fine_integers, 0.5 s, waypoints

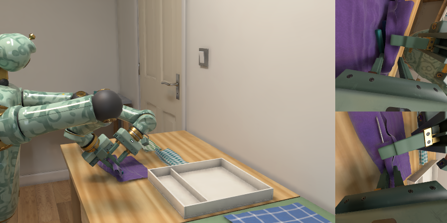R 503 -62 40, 65 12 -75, 76 0 65, 14. L 505 -10 43, -75 -10 -66, -66 0 75, 39. Base. Camera 189 -1307 521, 39 90 -21, 92 -40 -1
50308,-6160,3979,17995,18868,7963,1419,50478,-1021,4305,17293,-16502,-6856,3857,0,0,0

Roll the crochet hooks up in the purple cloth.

50308,-6174,4010,17997,18866,7969,1134,52023,-597,6511,17716,-16970,-6313,3857,-3,4,-3
